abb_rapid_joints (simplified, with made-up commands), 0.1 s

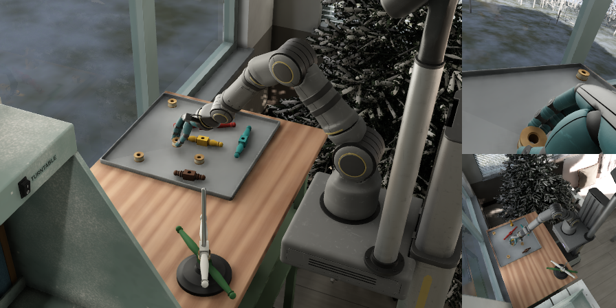R joints 2 36 -14 108 -21 -11 73, 591 -105 40, 39 33 -86, 65 -76 0, 20, tips 13 23 104, 17 55 105, 4 56 105. Torso joints 570. Base. Camera -125 1257 1149, 30 -74 -60, -92 -39 2
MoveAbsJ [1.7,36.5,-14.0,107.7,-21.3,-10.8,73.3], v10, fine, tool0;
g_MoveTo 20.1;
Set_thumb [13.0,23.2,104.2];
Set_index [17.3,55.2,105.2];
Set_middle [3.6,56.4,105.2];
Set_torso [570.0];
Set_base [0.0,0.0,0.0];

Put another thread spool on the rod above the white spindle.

MoveAbsJ [15.5,25.3,2.2,113.7,-34.3,-6.6,73.9], v800, fine, tool0;
g_MoveTo 5.6;
Set_thumb [14.0,38.2,100.2];
Set_index [17.3,45.2,102.2];
Set_middle [3.6,50.4,103.2];
